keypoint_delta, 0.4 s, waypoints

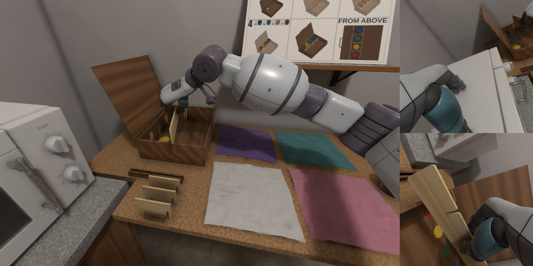R -93 258 591, -4 81 59, -100 0 -6, 0, tips 21 49 153, 29 69 154, 6 69 154. L -486 115 153, 0 100 0, 20 0 -98, 119, tips 21 14 152, 30 -130 154, 6 -130 154. Base. Head -12 31. Camera 1328, 0 52 85, 100 0 0

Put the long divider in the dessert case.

R460511564535500494536500504t504518494i500488495m500495498 L500500500500500500500500500 B500500500 E500500
